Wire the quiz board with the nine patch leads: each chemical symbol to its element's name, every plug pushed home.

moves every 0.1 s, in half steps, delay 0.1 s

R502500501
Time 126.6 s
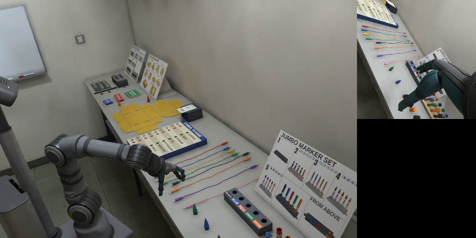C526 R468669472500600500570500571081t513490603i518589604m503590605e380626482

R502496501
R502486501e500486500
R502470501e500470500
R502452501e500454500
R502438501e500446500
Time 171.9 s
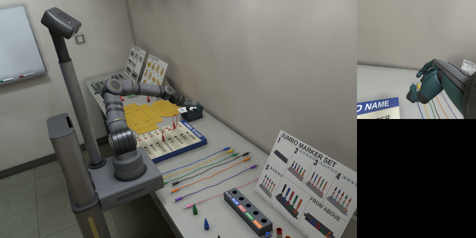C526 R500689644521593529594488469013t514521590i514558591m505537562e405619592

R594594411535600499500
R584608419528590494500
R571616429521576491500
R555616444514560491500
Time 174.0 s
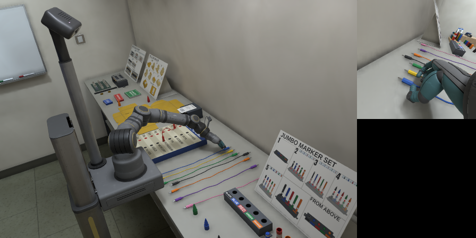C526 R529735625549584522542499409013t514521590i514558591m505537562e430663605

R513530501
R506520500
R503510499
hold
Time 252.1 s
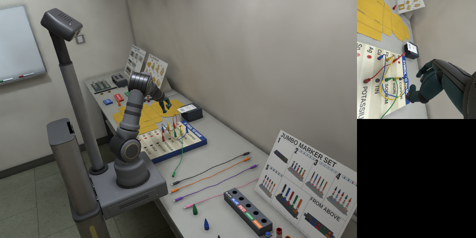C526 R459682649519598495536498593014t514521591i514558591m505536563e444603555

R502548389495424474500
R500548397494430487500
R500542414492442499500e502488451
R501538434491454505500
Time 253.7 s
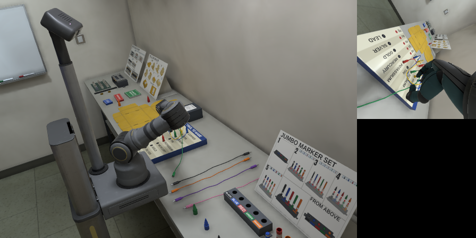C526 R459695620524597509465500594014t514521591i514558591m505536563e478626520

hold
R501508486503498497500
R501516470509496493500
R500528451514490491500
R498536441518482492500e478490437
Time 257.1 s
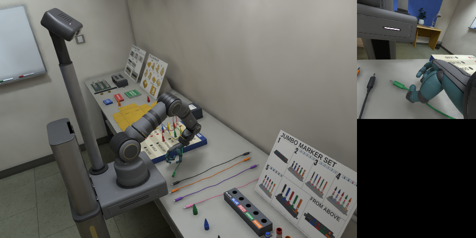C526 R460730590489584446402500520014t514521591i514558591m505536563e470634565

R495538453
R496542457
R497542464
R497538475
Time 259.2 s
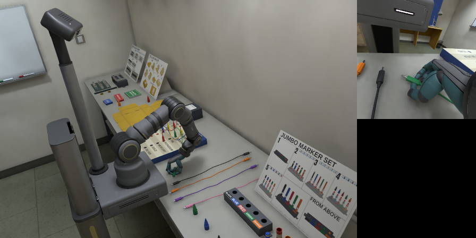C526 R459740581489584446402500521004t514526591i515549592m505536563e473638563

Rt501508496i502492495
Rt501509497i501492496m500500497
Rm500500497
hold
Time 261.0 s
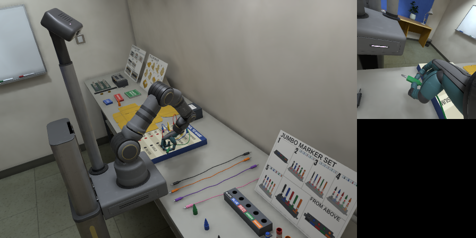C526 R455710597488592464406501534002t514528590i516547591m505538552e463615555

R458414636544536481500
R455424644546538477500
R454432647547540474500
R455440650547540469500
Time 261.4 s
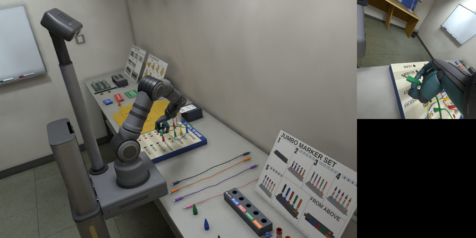C526 R449696619494599488414501551002t514528590i516547591m505538552e455607552

R455446654546540465500
R461450657545540462500
R468452660544542460500
R485454662541542458500
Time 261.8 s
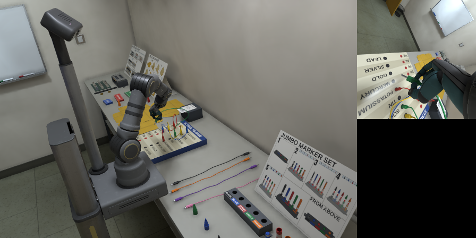C526 R443687644512599510427502568002t514528590i516547591m505538552e447604555

R504456663539540457500
R534464656537538457500
R565472645534538453500
R599486624529536454500
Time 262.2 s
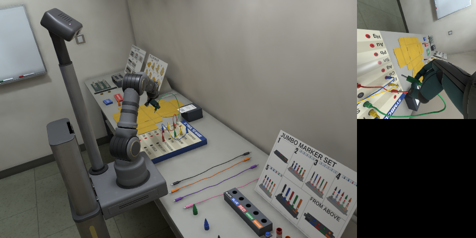C526 R444681669537590523445501583002t514528590i516547591m505538552e435607566

R621504602528534453500
R624538582522530455500
R614576565519528458500
R579610545513524462500
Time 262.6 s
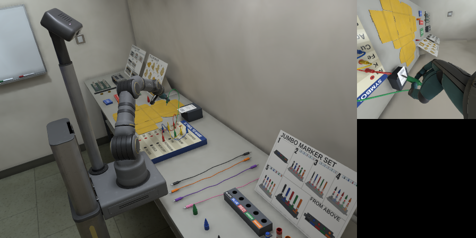C526 R461681687561575525462500593002t514528590i516547591m505538552e426618580

R543630528512520466500
R516630513508512475500
R501622507
R499608502504502491500
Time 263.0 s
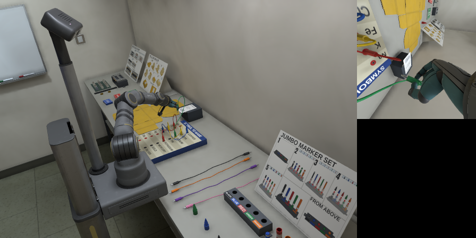C526 R472699693575563520474500597002t514528590i516547591m505538552e417639591

R500594500502500494500
R499576497
R501558498
R501536498t502515492i503485491
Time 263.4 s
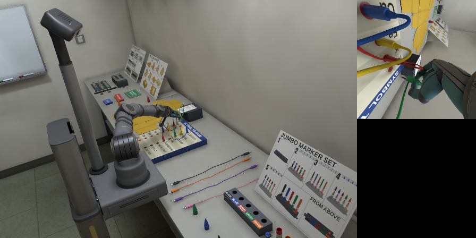C526 R472715693578559520475500597002t514528590i516547591m505538552e413653593

R501518498
hold
hold
hold
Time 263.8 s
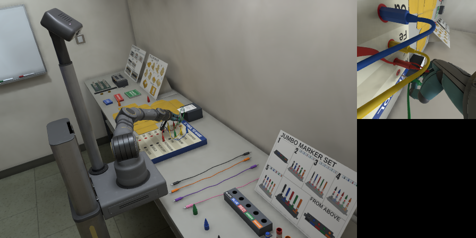C526 R472719693578559520475500597002t514528590i516547592m505538552e413657594

hold
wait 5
R502502501
R500508504
R501512507
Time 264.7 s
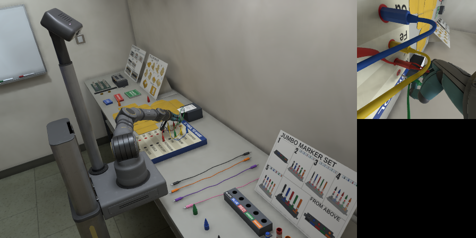C526 R472719693578559520475500597002t514528590i516547592m505538552e413657594

R503512508
R507512505
R507510505
R504510501
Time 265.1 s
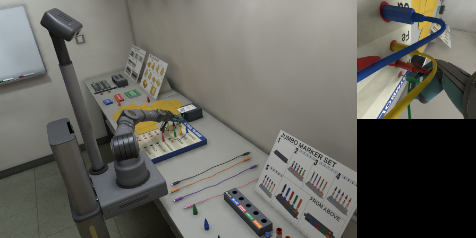C526 R472721694578559520475500597002t514528590i516547592m505538552e415660594

R502508501
R501504498
R501502498
hold
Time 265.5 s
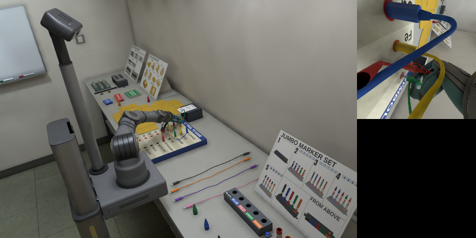C526 R472723695578559520475500597002t514528590i516547592m505538552e416662594

hold
hold
R498500495499500504500t503518491i504483489
R493500491497500507500t503518490
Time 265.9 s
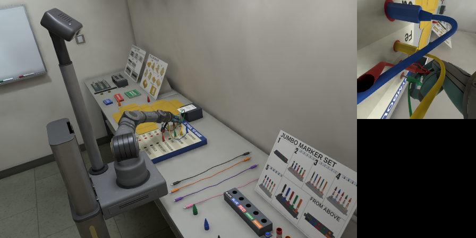C526 R472723695578559520475500597002t514528590i516547592m505538552e416662594

R493508491498500510500i504483488
R495514491497500512500
R499520493
R502520494498498506500
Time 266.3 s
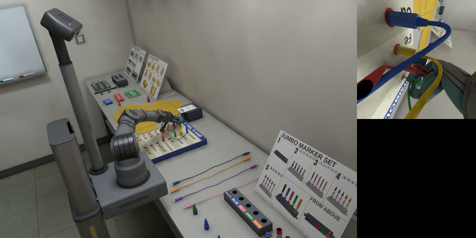C526 R471724694576562520475500597002t514528590i515547592m505538552e416660594

R502518494497490503500
R503516493497482501500
R505518493497474501500
R505518493498470499500
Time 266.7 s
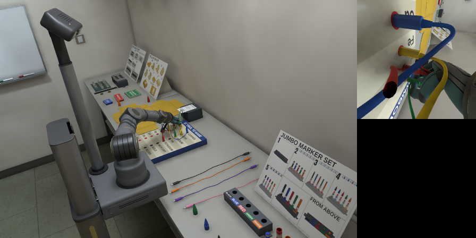C526 R471725694573564523471499596002t514528590i515547592m505538552e419658594

R505518493497468501500
R502518494497468501500e577474492
R502514494499468502500e584480490
R502514494500468500500e581488485
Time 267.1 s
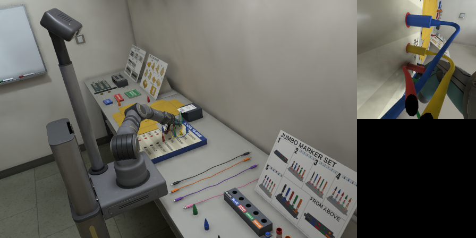C526 R471727694569564534456500590002t514528590i515548593m505538552e427653594

R502512494500476500500
hold
R502512494497490501500
hold
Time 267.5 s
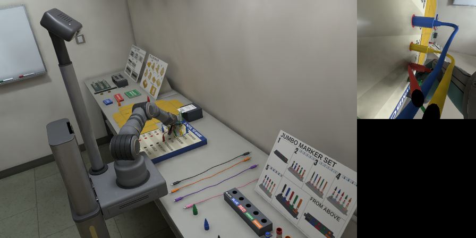C526 R471727694565563542446499584002t514528590i515548592m505538552e435651592

hold
hold
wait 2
R502504494
R503498493t503512494i503488492m500499502
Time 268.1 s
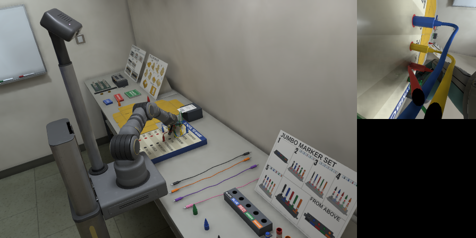C526 R471727694565563543446499584002t513528590i515547592m505538552e436651592

Rt501502499i500500497m500500505
R501496492t500494500i499509499m500498507
R497482490t500493501i499510500m500499505
R491464486t500493501i499510500m500500503
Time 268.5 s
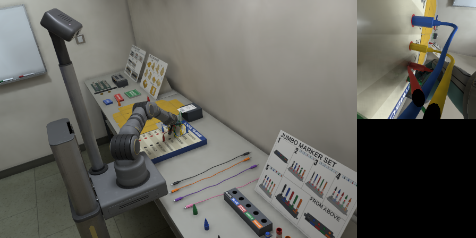C526 R471726694565563543446499584004t514527590i515550591m505537557e436650592

R479442477i499507500m500500505
R466424467t500499500i500502500m500500504
R455398461i500499500m500500502
R453380462494496504500t500501500i500497500
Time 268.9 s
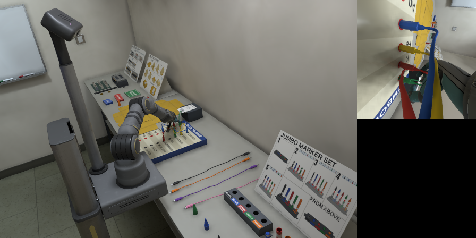C526 R468719693565562544445498584015t514521590i514560591m505536562e432642591

R464356472499504504500i500498500
R474348483504514506500
R475372497507528509500
R472414506506538511500
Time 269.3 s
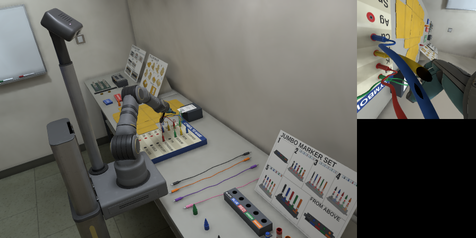C526 R462699688565563543446498584013t514521590i514558591m505537562e428624584

R470490510497542507500
R474554507490538503500
R481598503486528497500
R490614504490516494500
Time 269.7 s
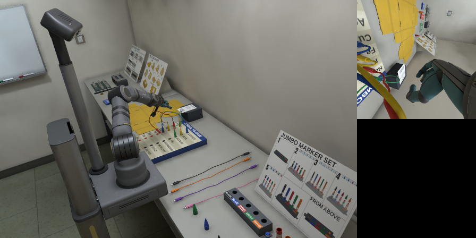C526 R459694689570565530464495593013t514521590i514557591m505537562e412627585

R495606502493508495500
R498594499
R501574498
R501558498
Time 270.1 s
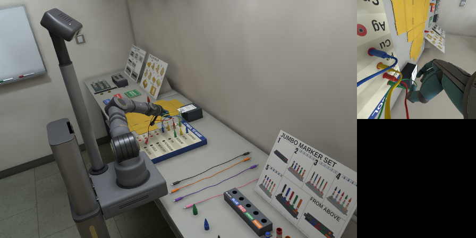C526 R458711689573564522471500596013t514521590i514557591m505537562e405642590

R501536498
R501518498
hold
hold
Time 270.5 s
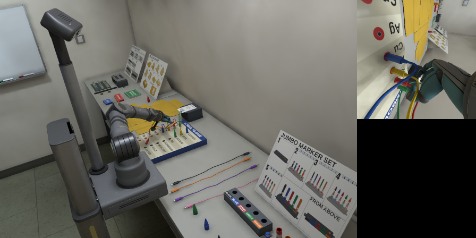C526 R458718689573564522471500596013t514521590i514557591m505537562e404648591

hold
R511508500
R519516501
R526524504
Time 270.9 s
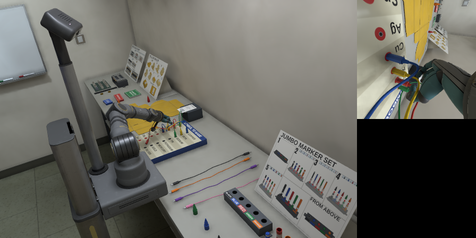C526 R458719689573564522471500596013t514521590i514557591m505537562e405649591

R526530504
R523532503
R514530501
R509520499
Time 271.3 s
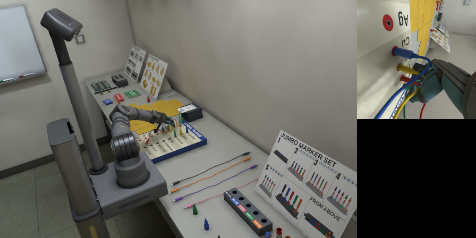C526 R461723690573564522471500596013t514521590i514557591m505537562e408652592

R504512500
hold
hold
hold
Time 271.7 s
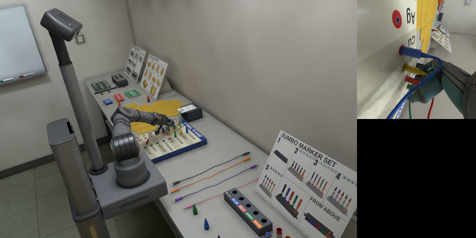C526 R462726690573564522471500596013t514521590i514557591m505537562e409655593

hold
hold
Rt501504500i501495500
hold
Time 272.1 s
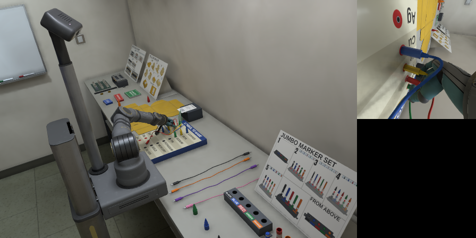C526 R462726690573564522471500596013t514521591i514557591m505537562e409655593

R503500497i500495500
Rt500502500i500495500
Rt499497500i500495500
Ri501495500
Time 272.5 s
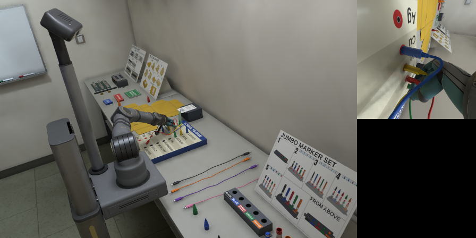C526 R462726690573564522471500596007t515525591i515551592m505537562e409655593

Ri501495500
Rt500499500i501495500
Rt500503499i500498498
Rt501509497i501493495m500500498
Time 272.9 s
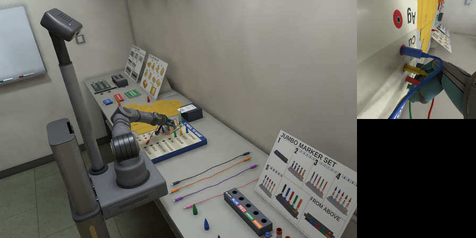C526 R462726690573564522471500596008t514522591i516547593m505537562e409655593

Rt502515494i503487491m500500497
Rt502517492i503484490
Rt502516492m500500497
Rt502516492i504484489
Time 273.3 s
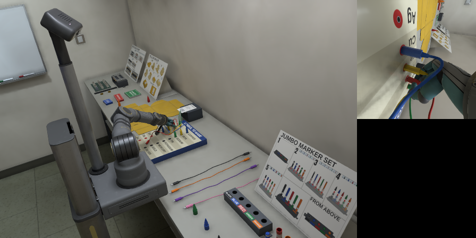C526 R462726690573564522471500596003t515527590i516547592m505537559e409655593

Rt502517491i504483488m500500497
Ri504482488
Rm500500497
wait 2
Ri504481487m500500498
hold
